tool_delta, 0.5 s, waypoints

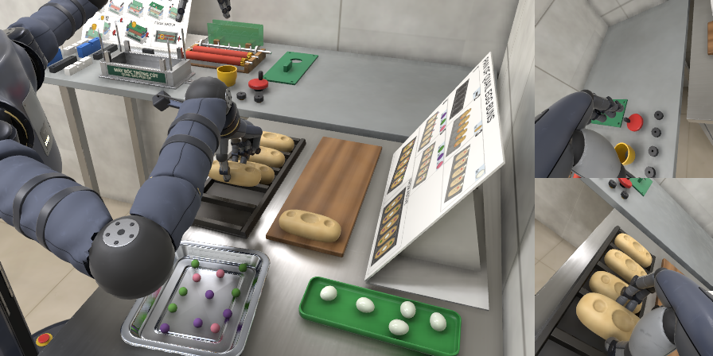R -72 533 823, 0 100 0, 36 0 93, 40, tips 15 19 124, 24 74 125, 6 74 125, -9 41 59, -21 41 53. L -160 350 1229, 0 100 0, -96 0 -30, 96, tips 15 12 123, 21 -106 124, 4 -106 125, -13 -107 122, -28 -104 102. Camera 605, 0 56 83, 100 1 0

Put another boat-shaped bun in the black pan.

R501500522500500499485t500504500i500498500m500498500r500500501l500499501 L500500500
